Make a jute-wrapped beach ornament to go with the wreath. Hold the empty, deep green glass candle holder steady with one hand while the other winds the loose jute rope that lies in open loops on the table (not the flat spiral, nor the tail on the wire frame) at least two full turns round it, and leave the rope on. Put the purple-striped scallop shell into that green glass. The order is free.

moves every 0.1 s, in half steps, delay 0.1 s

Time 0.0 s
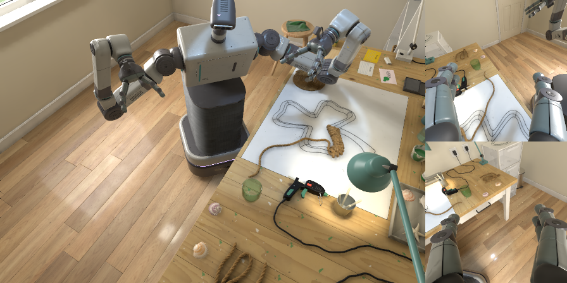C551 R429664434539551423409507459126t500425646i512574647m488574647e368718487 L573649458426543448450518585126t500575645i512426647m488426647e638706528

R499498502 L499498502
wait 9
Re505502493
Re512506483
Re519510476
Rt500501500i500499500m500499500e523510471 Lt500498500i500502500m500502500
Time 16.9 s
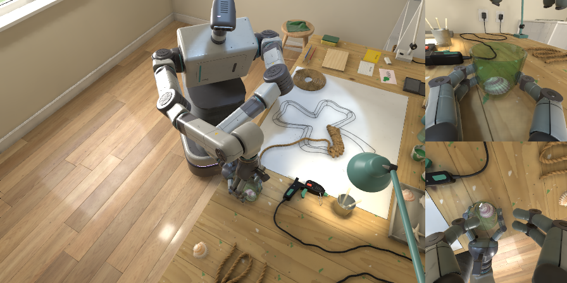C551 R524703363508599486426497433052t500465632i512534633m488534633e457670438 L528727371557517420418500442062t500542646i512460647m488464646e560670469

hold
hold
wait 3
R501498507
hold
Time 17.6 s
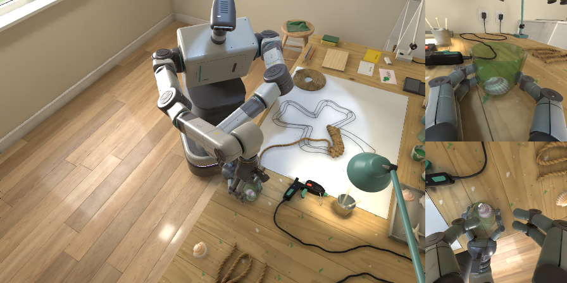C551 R524702362508599486426497433052t500465632i512534633m488534633e458670438 L528727371557517420418500442062t500542646i512460647m488464646e560670469

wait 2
Rt500498502i500502502m500502502
Rt500489509i500511508m500511508
Rt500477513i500525513m500525513
Rt500470512i500531511m500532511
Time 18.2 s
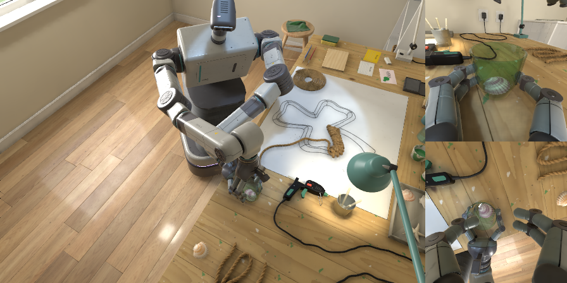C551 R524702362508599486426497433066t500458638i512541639m488541639e457670438 L528727371557517420418500442062t500542646i512460647m488464646e560670469

Rt500475506i500527505m500527505
Rt500483501
Rt500491498i500507499m500506499
Ri500502500m500502500
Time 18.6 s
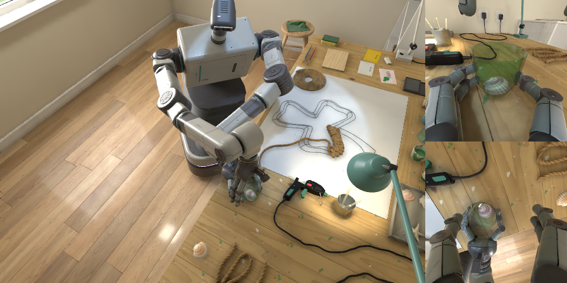C551 R524702362508599486426497433126t500427647i512573647m488573647e457670438 L528727371557517420418500442062t500542646i512460647m488464646e560670469

hold
R497498501498502499500t500505500i500494500m500494500
R493498495496504500500t500511500i500488500m500488500
R488500486492506499500t500512500i500489500m500489500
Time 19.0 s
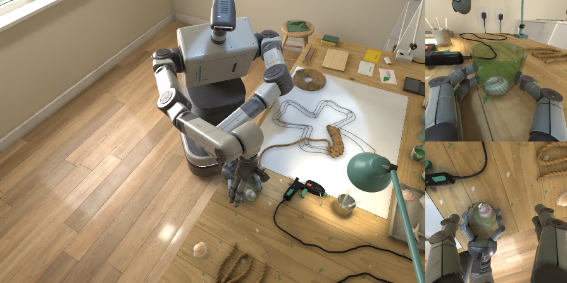C551 R524702362508599485426497433124t500428646i512570647m488570647e457670437 L528727371557517420418500442062t500542646i512460647m488464646e560670469

R486502481490508498500t500510500i500489500m500489500
R484504476487510499500t500507500i500489500m500489500
R484504471486510498500t500505500i500489500m500489500
R482506466484512497500t500505500i500489500m500489500
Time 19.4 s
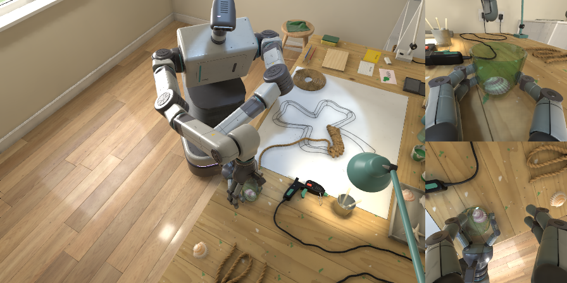C551 R521703357508597478422492438097t500441646i512555647m488555647e454672437 L528727371557517420418500442062t500542646i512460647m488464646e560670469

R479508463484512497500t500506500i500489500m500489500
R479508463481514498500t500508500i500489500m500489500
R476508459481514498500t500509500i500489500m500489500
R478510460479514498500t500509500i500488500m500488500e497518497
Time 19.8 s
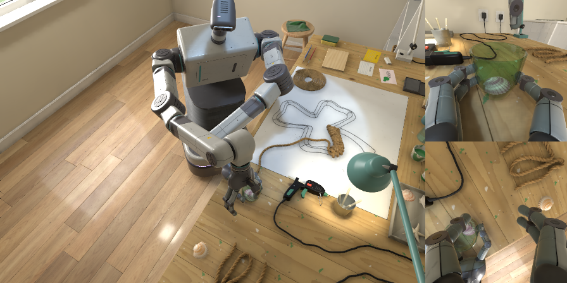C551 R517706348507594465416487447076t500449646i512542647m488542647e450674436 L528727371557517420418500442062t500542646i512460647m488464646e560670469

R482510462480514496500t500509500i500488500m500488500
R484514462482514497500t500509500i500488500m500488500
R484514462481514498500t500509500i500489500m500493500
R486516466481514498500t500511500i500494500m500494500
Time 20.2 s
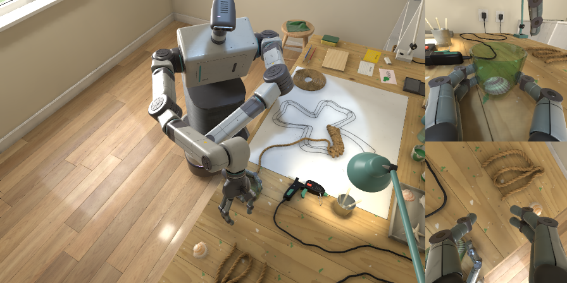C551 R513709338505588453411483458052t500460646i512529647m488528647e448677435 L528727371557517420418500442062t500542646i512460647m488464646e560670469

R486516466481514498500t500512500i500496500m500496500
R489516469484512497500m500499500
R493518475484510497500t500503499i500496499m500495499
R494518478484510497500t500503500i500499500m500499500
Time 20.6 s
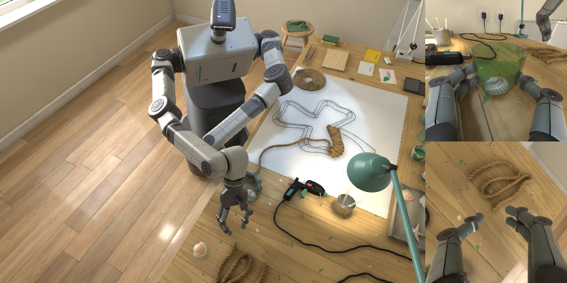C551 R510713331501582443407479468035t500472646i512523647m488524647e447679435 L528727371557517420418500442062t500542646i512460647m488464646e560670469

R495516481486510498500t500503499i500499499m500498499
R495516481486512498500t500506499i500498499m500497499
R499518482486510498500t500501500i500501500m500500499
R500518485487510499500t500501500m500501500
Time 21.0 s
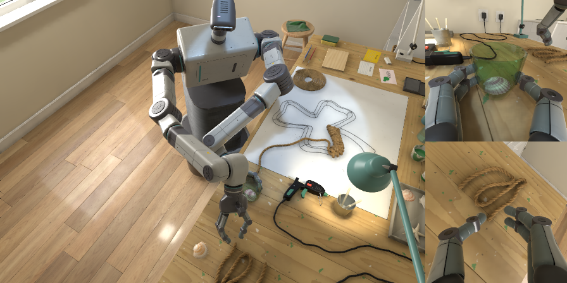C551 R509717325498576435405478478028t500476645i512521646m488521646e448681435 L528727371557517420418500442062t500542646i512460647m488464646e560670469

R498516488487508499500m500502501
R499512491490506498500
R499510493492506499500
R500506496494504499500
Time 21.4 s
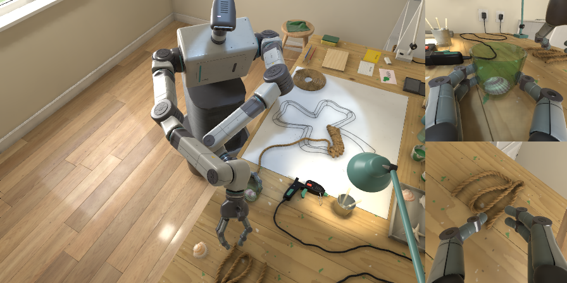C551 R509721322495571429404478484030t500476645i512522646m488523647e450683436 L528727371557517420418500442062t500542646i512460647m488464646e560670469

hold
hold
hold
hold
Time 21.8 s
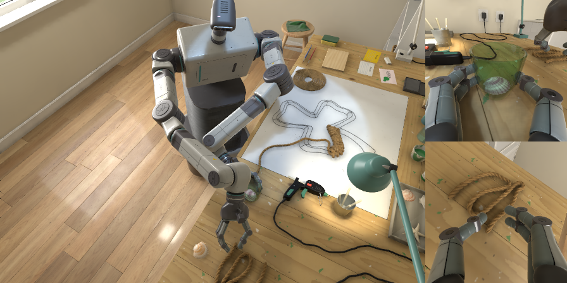C551 R509722321494569428404478486030t500476645i512522646m488523647e450683436 L528727371557517420418500442062t500542646i512460647m488464646e560670469

hold
R500494504
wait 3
R501510503
R499522502
R499526502
R499520502
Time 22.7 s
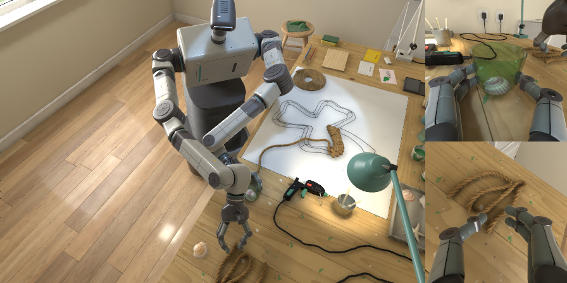C551 R509725321494569428404478486030t500476645i512523646m488523647e451684436 L528727371557517420418500442062t500542646i512460647m488464646e560670469

R500516504
R500512504
R500504504
hold
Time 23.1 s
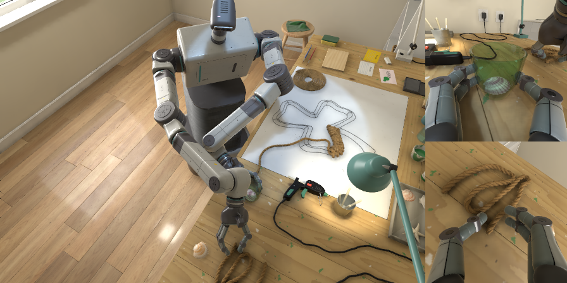C551 R509729320494569428404478486030t500476645i512523646m488523647e452686436 L528727371557517420418500442062t500542646i512460647m488464646e560670469

R498496506
R498496506
hold
Rt500502501i500498500m500497500
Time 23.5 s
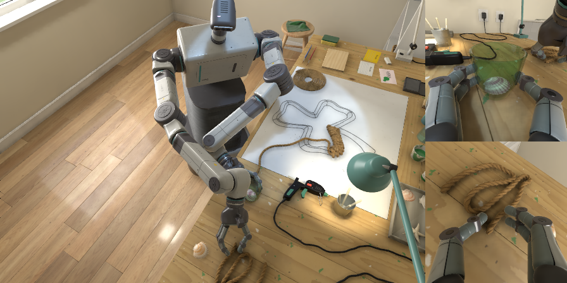C551 R509729320494569428404478486030t500476645i512523646m488523647e451686436 L528727371557517420418500442062t500542646i512460647m488464646e560670469

Rt500504500i500495500m500495500
Rt500504500m500495500
Rt500505500i500495500m500495500
Rt500505500i500495500m500495500
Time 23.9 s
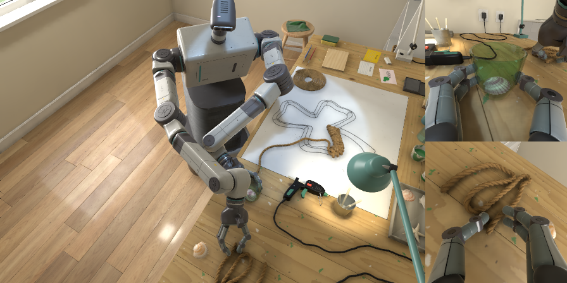C551 R509729320494569428404478486021t500480645i512518646m488518647e451686436 L528727371557517420418500442062t500542646i512460647m488464646e560670469

Rt500505500i500495500m500495500
Rt500505500i500495500m500494500
Rt500505500i500495500m500494500
Rt500505500i500495500m500494500
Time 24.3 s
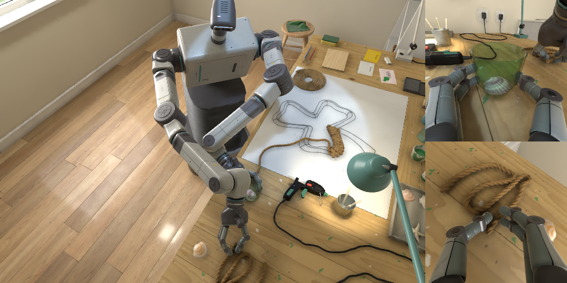C551 R509729320494569428404478486009t500486645i512512647m488512647e451686436 L528727371557517420418500442062t500542646i512460647m488464646e560670469

Rt500505500i500495500m500494500
Rt500505500i500495500m500494499
Rt500505500i500495500m500493499
Rt500506500i500495500m500492499
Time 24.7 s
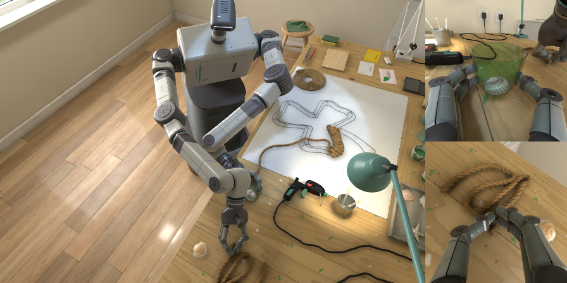C551 R509729320494569428404478486000t500490646i512507647m488509648e451686436 L528727371557517420418500442062t500542646i512460647m488464646e560670469

Rt500506500i500495500
Rt500503499i500497500m500495498
Rt500508497i500497499m500491497
Ri500497498
hold
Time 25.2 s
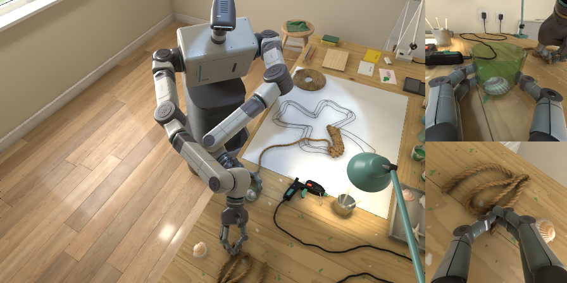C551 R509729320494569428404478486000t500492647i512502646m488509649e451686436 L528727371557517420418500442062t500542646i512460647m488464646e560670469

Ri500498499
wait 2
R507492509
R516486518t500507497
R525478522500494500500
R530472526502488501500m500491496 Li500513498
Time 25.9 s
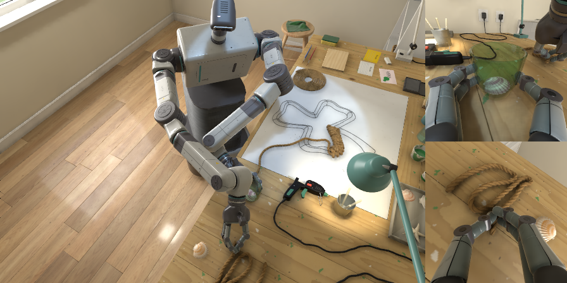C551 R512727322495569428404477485000t500492647i512502646m488509649e451685436 L528727371557517420418500442062t500542646i512460647m488464646e560670469

R539470530504482500500
R553470538504478500500
R553470543504472500500
R546472546506468501500
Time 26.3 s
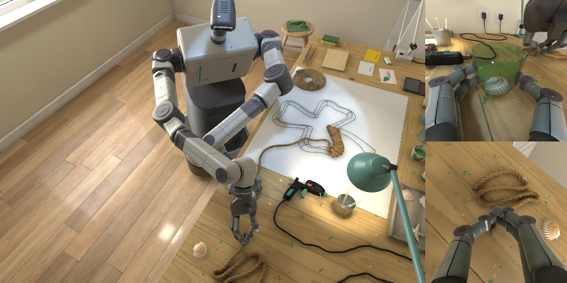C551 R522722329506571430407478470000t500492647i512502646m488509649e449685436 L528727371557517420418500442062t500542646i512460646m488464646e560670469

R522478544510466502500
R501484544512464503500
R478490541514464504500e452526499
R466496540514464504500e452528501
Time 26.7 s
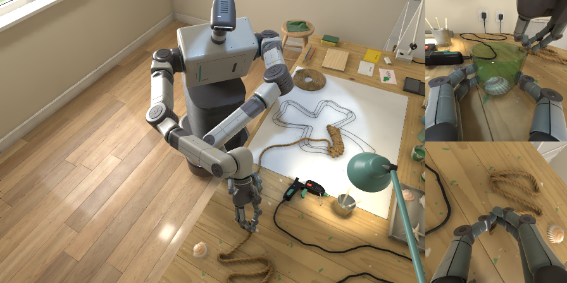C551 R523719337521576439418479447000t500492647i512502646m488509649e440687435 L528727371557517420418500442062t500542646i512460646m488464646e560670469

R459502539512468503500
R456502536509474504500
R454510537509482504500
R449516537507488503500
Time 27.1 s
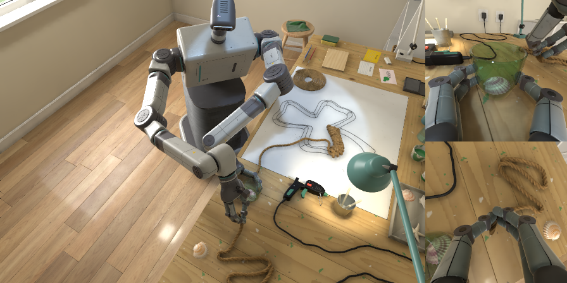C551 R515720345529581449430482431000t500493647i512502646m488509649e428692436 L528727371557517420418500442062t500542646i512460646m488464646e560670469

R446520535506492502500
R448520534506494502500
R456516531
R465514526503498503500
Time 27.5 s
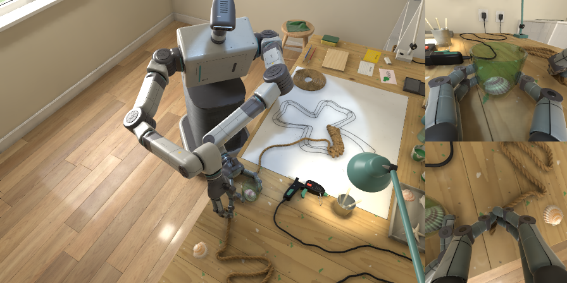C551 R504725351530583453434483427000t500493647i512502646m488509649e416695439 L528727371557517420418500442062t500542646i512460646m488464646e560670469

R471510522501500503500
R475510522502502501500
R478508521
R481506518500504500500
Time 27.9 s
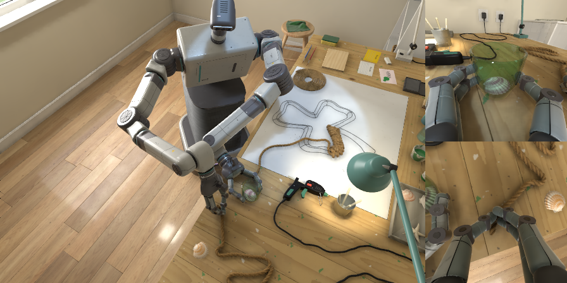C551 R499728355529584454433483428000t500493647i512502646m488509649e409697441 L528727371557517420418500442062t500542646i512460646m488464646e560670469

R490502513
hold
hold
hold
Rt500504498i500500499m500493497
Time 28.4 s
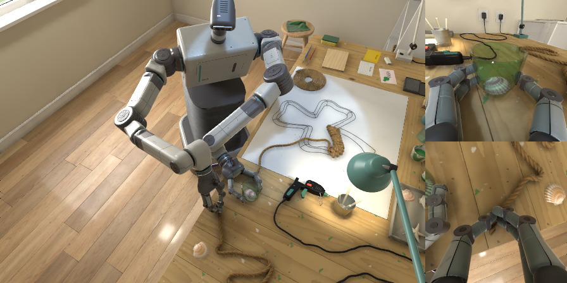C551 R497728357528584453432483428000t500493647i512502646m488509649e408697442 L528727371557517420418500442062t500542646i512460646m488464646e560670469

Rt500495499i500509501m500502498
Rt500486499i500517501m500512498
R501498503t500483499i500520500m500515498
Rt500486500i500515500
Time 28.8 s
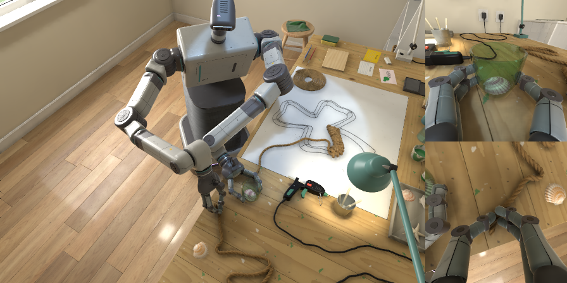C551 R497729357528584453432483428011t500485646i512512647m488514647e408697442 L528727371557517420418500442062t500542646i512460646m488464646e560670469

hold
hold
Rt500499500
hold
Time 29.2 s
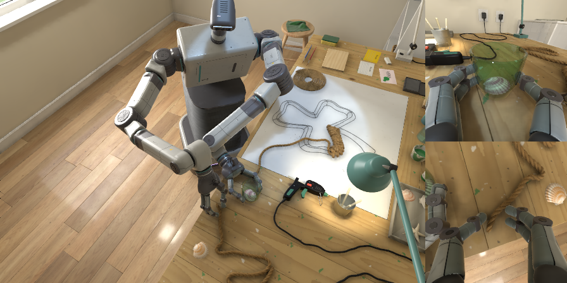C551 R497729357528584453432483428032t500475646i512524647m488524646e408697442 L528727371557517420418500442062t500542646i512460646m488464646e560670469

hold
R501494503502502501500
R502492501507506503500
R502488501513510506500
R502486501518512508500
R499484502523516508500
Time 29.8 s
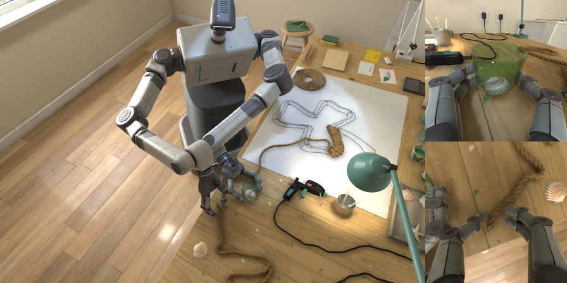C551 R497728356524587457429486431032t500475646i512524647m488524646e412695440 L528727371557517420418500442062t500542646i512460646m488464646e560670469

R499482502527518509500
R500480500528520510500
R502480501528520512500
R500482500528520512500
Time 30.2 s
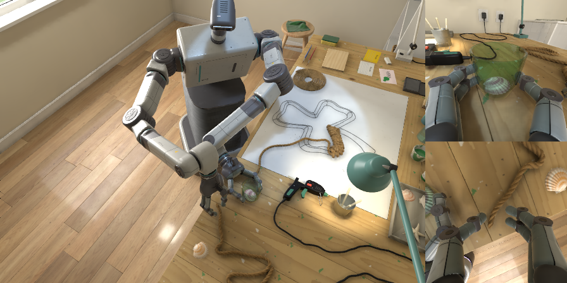C551 R497725356514595473421494438032t500475646i512524647m488524646e423689436 L528727371557517420418500442062t500542646i512460646m488464646e560670469

R499482502528520512500
R499482502527518509500
R501484503524516510500
R499486502518512508500
